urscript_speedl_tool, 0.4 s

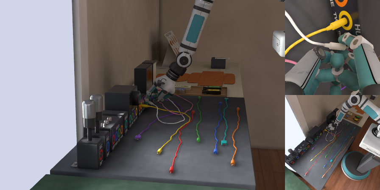R 45 478 1995, -56 83 7, -12 -16 98, 18, tips 0 15 123, 27 -5 151, 13 11 146, 16 -12 101, 23 8 79. Base. Camera 519, 0 21 98, 100 0 0

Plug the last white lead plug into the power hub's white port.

speedl(in_tool([-0.032, -0.043, -0.054, -0.07, -0.04, 0.12]), a=5)
rq_move(210)
set_thumb([0.000, 0.000, 0.000])
set_index([-0.010, -0.005, -0.003])
set_middle([0.002, 0.004, 0.000])
set_ring([0.000, 0.000, 0.000])
set_little([0.000, 0.000, 0.000])
set_base([0.000, 0.000, 0.000])
